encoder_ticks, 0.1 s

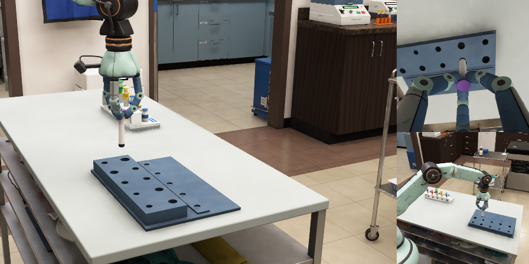R joints 45 44 64 5 67 -98, 444 -445 183, 1 -1 -100, 62 78 0, 10, tips 0 -12 146, 11 7 146, -12 7 146. Torso joints 302. Base. Camera 10 -1622 540, 46 84 -31, 88 -47 2
2560,2548,2780,2100,2811,930,10,0,-12,146,11,7,146,-12,7,146,302,0,0,2048

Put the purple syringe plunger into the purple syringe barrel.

2510,2497,2859,2098,2782,978,0,0,-6,143,4,2,142,-3,2,141,302,0,0,2048
